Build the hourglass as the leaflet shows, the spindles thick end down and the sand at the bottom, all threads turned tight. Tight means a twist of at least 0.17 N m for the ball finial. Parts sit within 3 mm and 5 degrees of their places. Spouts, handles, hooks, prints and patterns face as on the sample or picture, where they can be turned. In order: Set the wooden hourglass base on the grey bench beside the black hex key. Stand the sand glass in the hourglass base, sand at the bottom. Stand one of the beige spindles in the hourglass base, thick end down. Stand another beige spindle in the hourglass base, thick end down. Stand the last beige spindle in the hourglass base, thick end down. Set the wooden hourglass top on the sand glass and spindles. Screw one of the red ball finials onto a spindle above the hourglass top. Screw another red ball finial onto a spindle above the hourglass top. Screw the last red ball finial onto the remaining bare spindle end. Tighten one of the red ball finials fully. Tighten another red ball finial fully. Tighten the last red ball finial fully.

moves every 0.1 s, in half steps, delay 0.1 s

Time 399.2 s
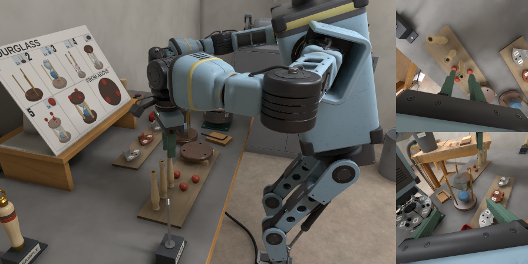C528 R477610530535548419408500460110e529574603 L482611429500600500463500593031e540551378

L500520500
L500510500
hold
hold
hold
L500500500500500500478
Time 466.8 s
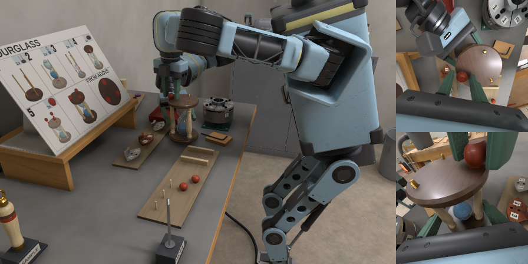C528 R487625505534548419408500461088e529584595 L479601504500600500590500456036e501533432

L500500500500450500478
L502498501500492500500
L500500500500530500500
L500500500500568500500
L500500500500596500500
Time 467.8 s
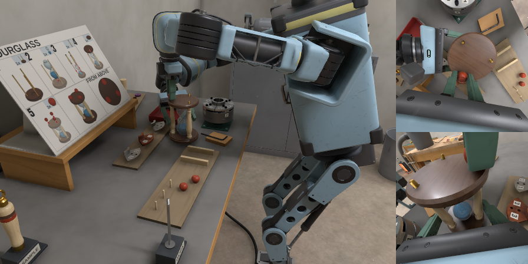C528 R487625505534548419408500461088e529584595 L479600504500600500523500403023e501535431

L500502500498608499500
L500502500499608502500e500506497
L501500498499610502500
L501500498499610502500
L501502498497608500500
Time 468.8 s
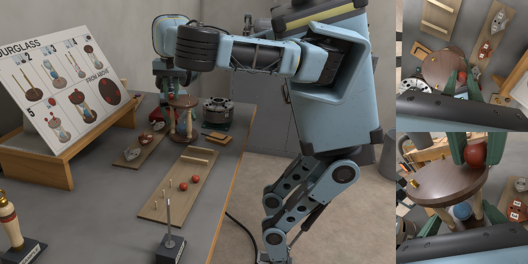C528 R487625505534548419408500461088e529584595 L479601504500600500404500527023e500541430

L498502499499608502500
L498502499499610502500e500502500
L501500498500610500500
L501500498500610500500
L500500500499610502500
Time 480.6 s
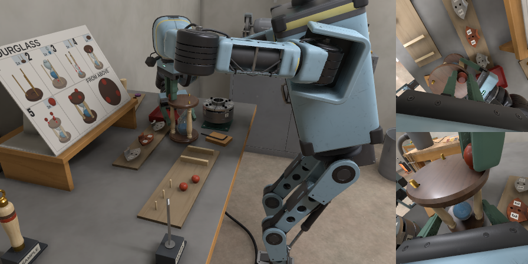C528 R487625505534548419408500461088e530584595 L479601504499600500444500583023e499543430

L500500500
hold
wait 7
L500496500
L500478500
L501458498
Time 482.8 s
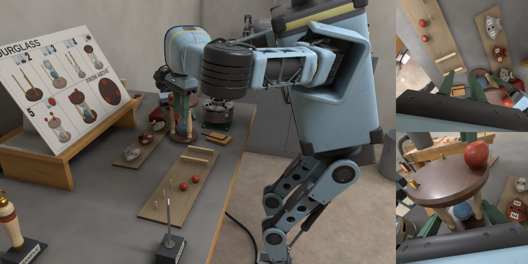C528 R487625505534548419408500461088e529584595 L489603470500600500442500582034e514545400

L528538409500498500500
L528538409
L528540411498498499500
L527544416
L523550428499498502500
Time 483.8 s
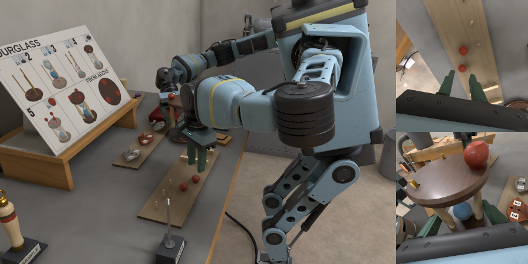C528 R487625505534548419408500461088e529584595 L501627435500600500440500580034e546556375

L500500500
hold
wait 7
L498520499
L496540499
L497544500
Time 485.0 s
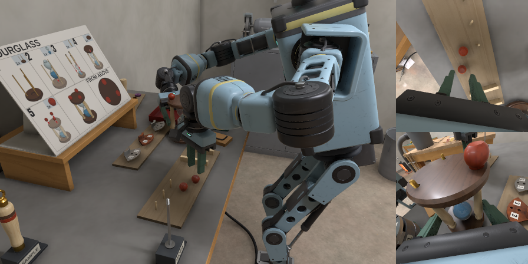C528 R487625505534548419408500461088e529584595 L500628435500600500440500580034e546556375

L500538500
L501528498
L500518500
L502510501
hold
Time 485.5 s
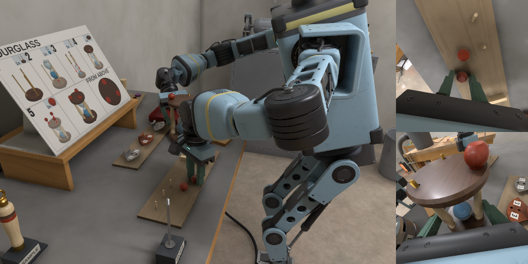C528 R487625505534548419408500461088e529584595 L500637435500600500439500580034e543558376

hold
hold
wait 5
L500500500500500500481
hold
hold
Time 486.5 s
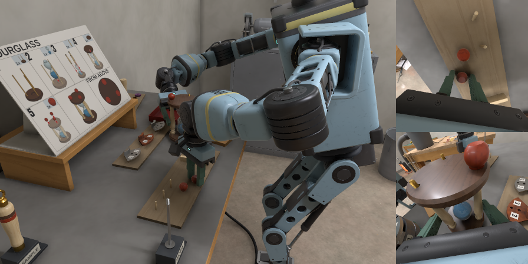C528 R487625505534548419408500461088e529584595 L500638435500600500440500580026e543558376

hold
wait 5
L500480500500498500500
L500458500500490500500
L500442507500462500500e505484496
L499432519500432500500e493480502
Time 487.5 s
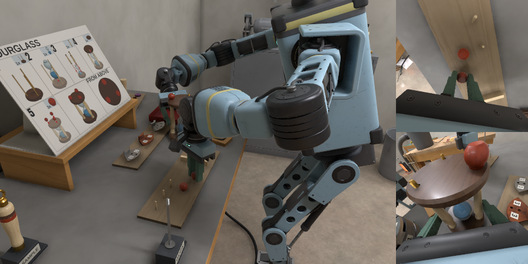C528 R487625505534548419408500461088e529584595 L500633435500600500437500578024e544557376

L498430533500418500500
L498436546501414498500
L496444559501412498500
L496450566501410498500
L495458571501412498500e441478536
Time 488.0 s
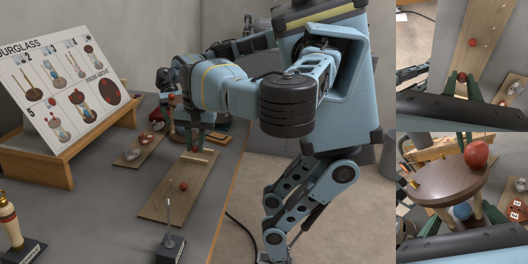C528 R487625505534548419408500461088e530584595 L500616445500600500401500514024e538553379

L494462572502412501500
L494466575500410500500
L496470576501410498500
L496472579503410500500
L496474579502410501500e447474565
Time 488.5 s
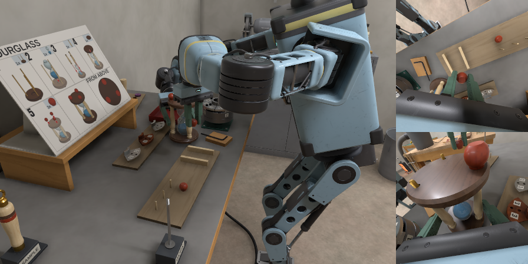C528 R487625505534548419408500461088e529584595 L498606465500600500424500435024e521548392

L495474578500412500500e451470566
L495474578501412498500e455474571
L495476578501410498500e459476572
L495474578502410501500e466470570
L496472579502410501500
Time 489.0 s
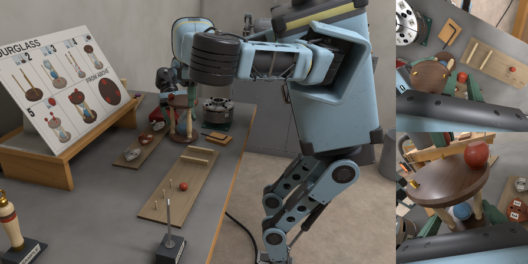C528 R487625505534548419408500461088e529584595 L497598487501600500498500400024e507540411

L496474576500412500500
L496476576501412498500
L496482576501414498500
L496496566500424500500
L496510549502440501500
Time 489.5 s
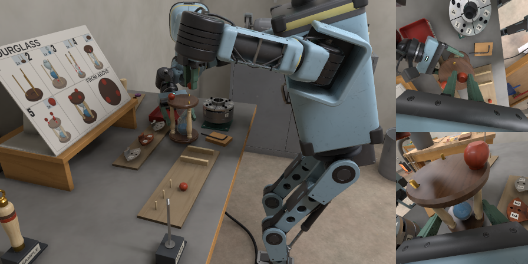C528 R487625505534548419408500461088e529584595 L495592508500600500573500431024e501534432

L497522528502460501500e495500526
L500526510500476500500e497504510
L500516503500488500500e499502502
hold
hold
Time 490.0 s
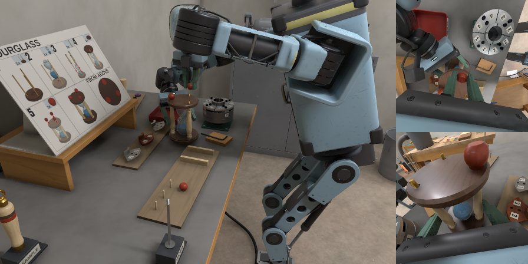C528 R487625505534548419408500461088e530584595 L495596516500600500592500461024e499533439

hold
hold
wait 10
L499502494
L497502488
L497504488
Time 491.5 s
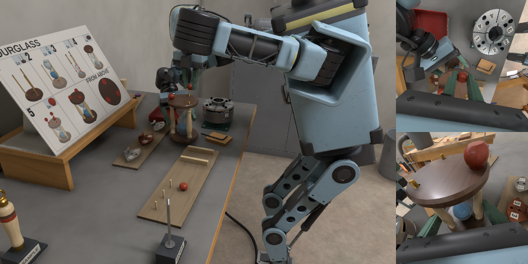C528 R487625505534548419408500461088e529584595 L495596515500600500592500460024e499533439

L497504490
L498506493
L498506496
L500508497
L500510500
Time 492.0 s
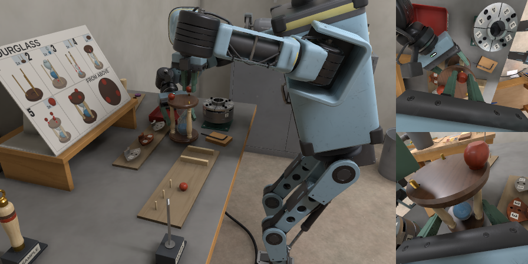C528 R487625505534548419408500461088e529584595 L494598513500600500592500461024e499534437

L500510500
L500510500
hold
hold
hold
hold
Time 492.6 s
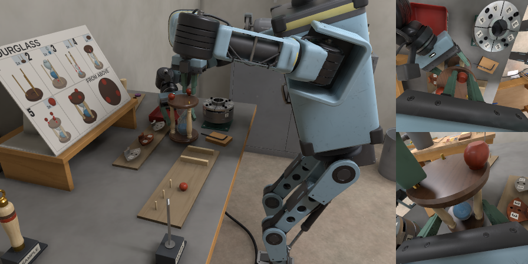C528 R487625505534548419408500461088e529584595 L494600513500600500592500460024e499535437

L501504498500514500500
L501504498500532500500
L501504498498564499500
L501504498498594499500
L501504498499608502500
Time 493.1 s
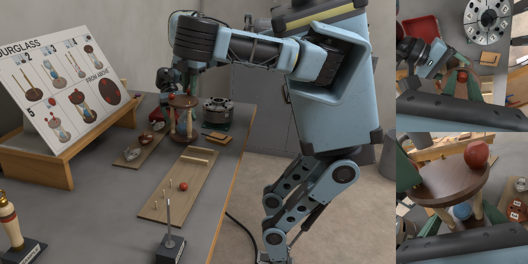C528 R487625505534548419408500461088e529584595 L494600513500600500572500431024e499537436

L501504498499610502500e498508499
L501502498497610500500
L500500500498608499500
L501500498500608500500
L501500498500608500500
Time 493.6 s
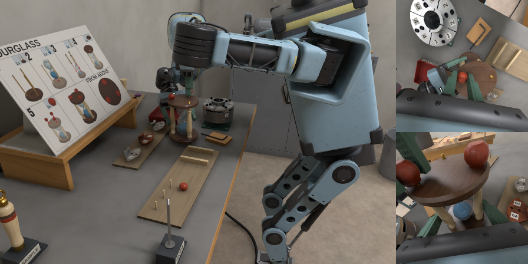C528 R487625505534548419408500461088e529584595 L494600513500600500478500403024e498540436

L501500498499610502500e500504500
L500500500499610502500
L500500500500608500500
L500500500500608500500
L501500498499610502500
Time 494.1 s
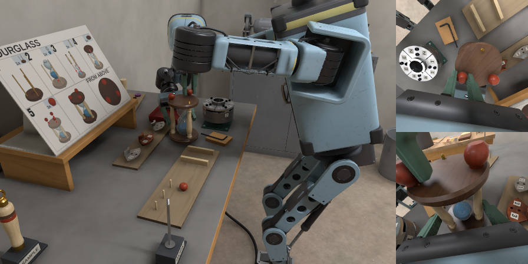C528 R487625505534548419408500461088e530584595 L494600513500600500405500469024e498543436

L501500498499610502500e500504500
L500500497500608500500
L498500499498608499500
L498500499497608500500
L500500500499608502500e499502502
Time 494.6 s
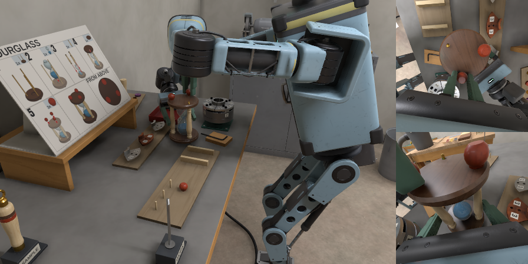C528 R487625505534548419408500461088e530583594 L494600513500600500425500566024e498545436

L501500498500608500500
L501500498500608500500
L500500497499608502500
L498500499499610502500
L500500500499610502500e500500500
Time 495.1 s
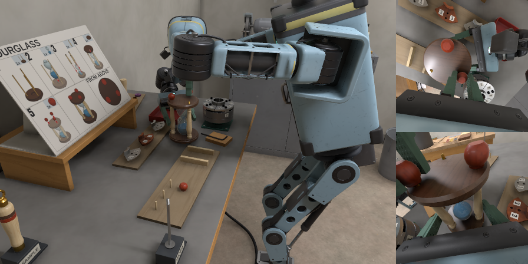C528 R487625505534548419408500461088e530584595 L494600513500600500518500598024e498547436

L500500500499608502500
L501500498499608502500
L498500499497602500500
L498500499497578500500
L500500500500546500500
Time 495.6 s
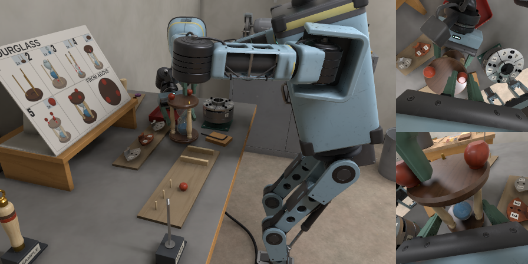C528 R487625505534548419408500461088e530584595 L494600513500600500592500540024e497549436

L501500498500522500500
hold
hold
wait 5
L500500500500484500512
L500500500500462500500
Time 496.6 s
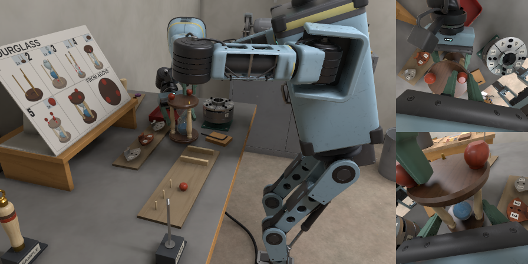C528 R487625505534548419408500461088e530584595 L494600513500600500597500526024e497549436

L500500500500432500500e500490500
L500500500500406500500
L501500498501394498500
L500498500501390498500
L500500500500390500500e502490501
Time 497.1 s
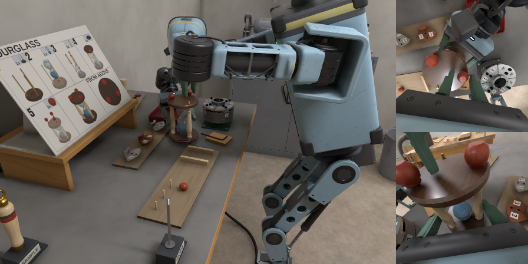C528 R487625505534548419408500461088e529584595 L494600513500600500558500582036e497548436

L500500500500390500500
L500500500501392498500
L500502500501390498500
L500500500500390500500e500488503
L500500500500392500500
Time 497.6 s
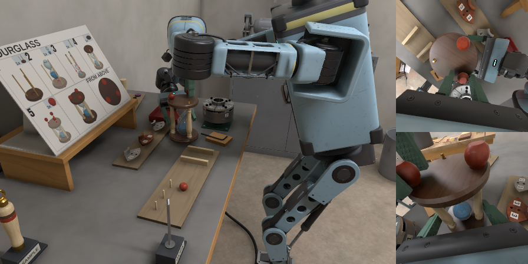C528 R487625505534548419408500461088e530584595 L494600513500600500459500591036e498547436

L502500501501392498500
L500500500501390498500
L500498500500390500500e501488498
L500500500500390500500
L500500500500392500500
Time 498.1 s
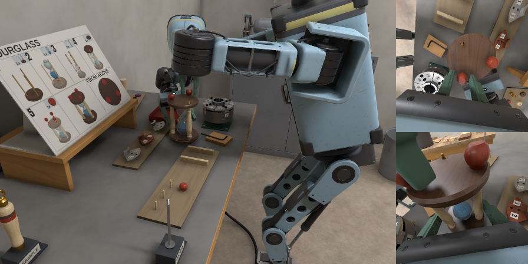C528 R487625505534548419408500461088e529584595 L494600513500600500401500511036e498544436

L500500500501392498500e502488497
L500500500501390498500
L500500500500390500500
L501500498500392500500
L500500500500392500500
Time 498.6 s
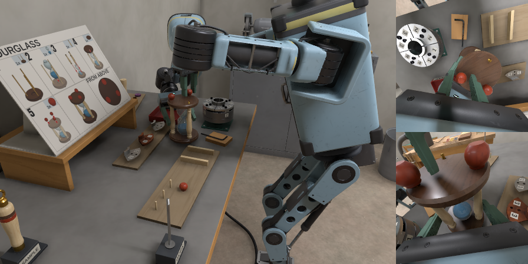C528 R487625505534548419408500461088e530584595 L494600513500600500440500420036e498541436

L500500500500390500500e502486501
L502500501500390500500
L502498501501392498500
L500498500501392498500
L498500499500390500500e503484502
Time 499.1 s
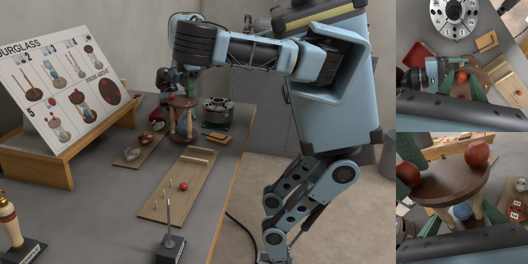C528 R487625505534548419408500461088e529584595 L494600513500600500538500408036e499539436

L500500500500396500500
L500500500500422500500
L500502500500452500479
L500500500500492500500
L500500500500530500500
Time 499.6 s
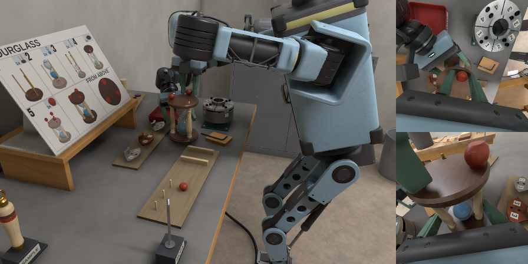C528 R487625505534548419408500461088e530584595 L494600513500600500593500463028e499536437

L503500500500568500500
L503500500500596500500
L503500500500608500500e498508499
L501500498498610499500
L501500498498610499500
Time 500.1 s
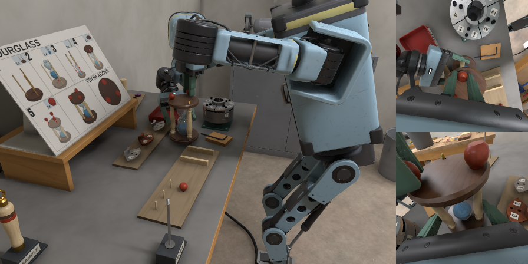C528 R487625505534548419408499461088e530584595 L494600513499600500551501414024e499538436

L501500498499610502500
L501500498499610502500
L501500498497610500500e499506502
L501502498497610500500
L501502498497610500500
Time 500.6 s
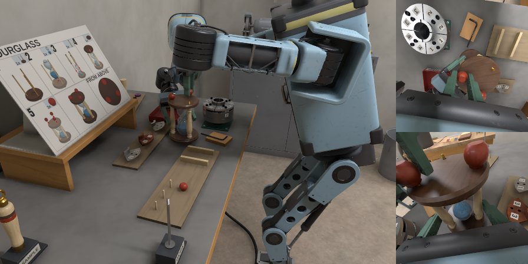C528 R487625505534548419408500461088e529584595 L494600513500600500452500412024e498541436

L501502498498608499500
L500502497498608499500e500504497
L500502497499610502500
L501502496499610502500
L500502497499610502500
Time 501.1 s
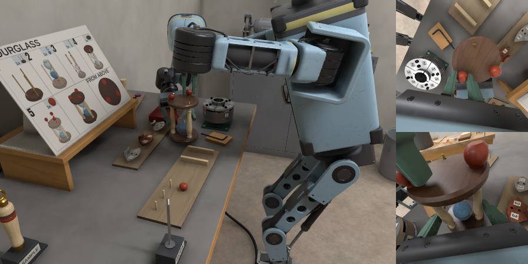C528 R487625505534548419408500461088e529584595 L494600513500600500400500497024e498543436

L500502497497610500500
L500502497497610500500e500504500
L500502497499610502500
L498500496500608500500
L500502497498608499500
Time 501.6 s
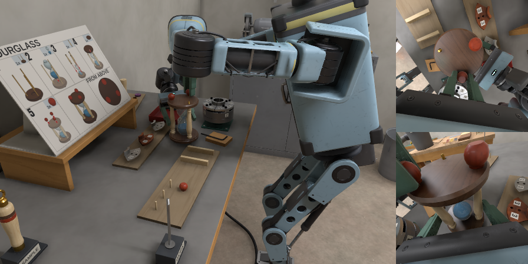C528 R487625505534548419408500461088e530584594 L494600513500600500447500585024e498546436

L498502499499608502500
L498500499499610502500e500500500
L498500499499610502500
L498500499499608502500
L498500499499610502500
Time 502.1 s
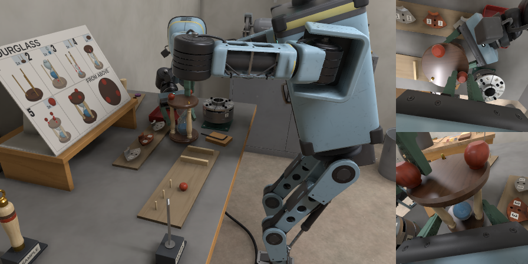C528 R487625505534548419408500461088e530584594 L494600513500600500546500589024e498547436

L498500499499604502500
L498500499499580502500
L500500500499552502500
L500500500499526502500
hold
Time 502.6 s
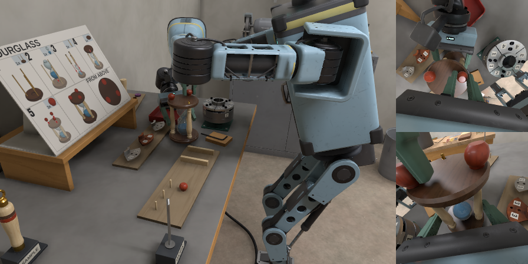C528 R487625505534548419408500461088e530584595 L494601513500600500596500527024e497549436

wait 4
L500500500500500500500
hold
L500500500500500500511
L500500500500490500500e500492500
L500500500500472500500
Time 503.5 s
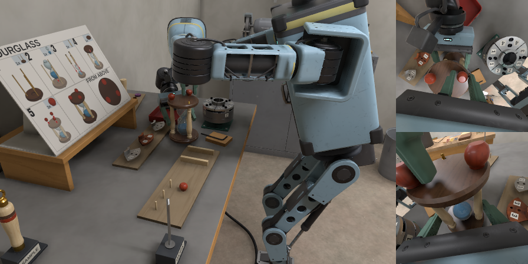C528 R487625505534548419408500461088e530584595 L494601513500600500597500525035e497549436

L501500498500444500500
L501500498500414500500
L500500500500398500500
L500500500501392498500e501488498
L500500500501390498500
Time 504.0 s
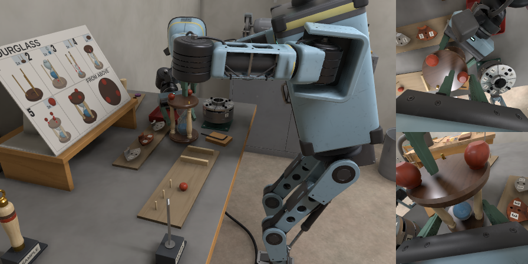C528 R487625505534548419408500461088e530584595 L494601513500600500557500582035e497548436

L500498500500392500500
L500500500500392500500
L500500500500390500500
L500500500501390498500
L502500501501392498500e501490498
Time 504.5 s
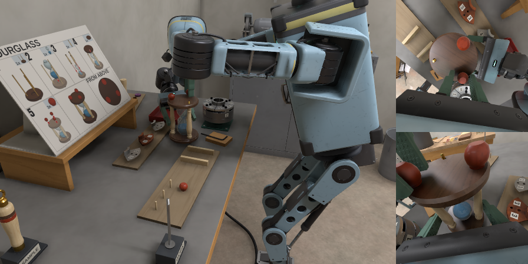C528 R487625505534548419408500461088e530584595 L494600513500600500458500591035e498546436

L500500500500392500500
L500500500500392500500
L500500500500390500500
L500500500500390500500e501490498
L502500501502390501500
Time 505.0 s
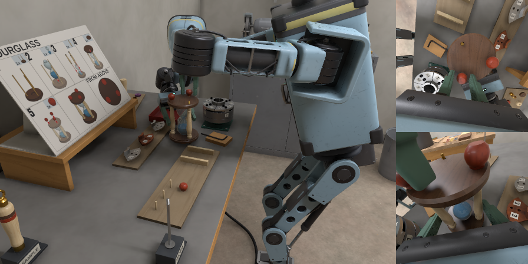C528 R487625505534548419408500461088e530584595 L494601513500600499401500510035e498545436

L502500501501392498500
L500500500501392498500e501490498
L498500499500390500500
L500498500500390500500
L502500501500390500500
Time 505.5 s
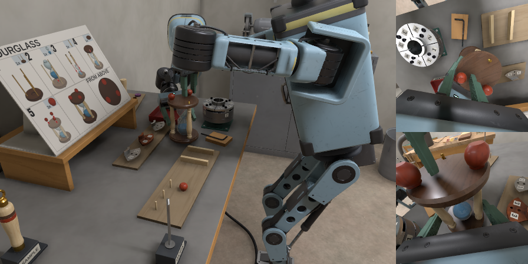C528 R487625505534548419408500461088e529584595 L494601513500600500441500419035e498542436

L500500500500392500500e502486504
L500500500501392498500
L500500500501392498500
L500502500500390500500
L500500500500390500500e503484500
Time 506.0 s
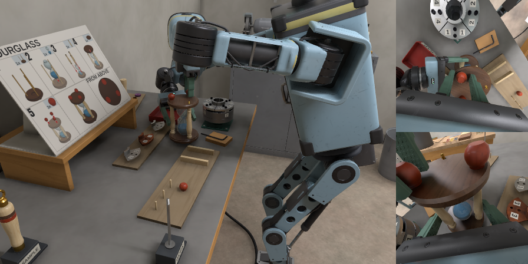C528 R487625505534548419408500461088e530584595 L494601513500600500539500408035e498540436

L500498500501392498500
L500498500501410498500
L500500500500438500479
L500500500500476500500
L500500500500514500500
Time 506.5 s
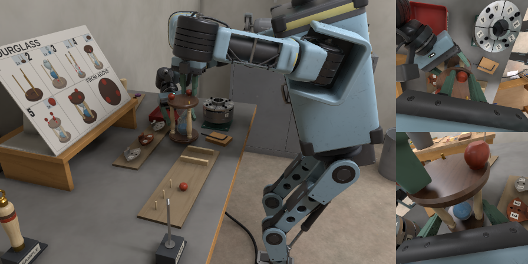C528 R487625505534548419408500461088e530584595 L494601513500600500593500463025e499537436

L500500500500552500500
L502500501499586502500
L502500501499604502500e498508499
L503500500500610500500
L501500498500610500500
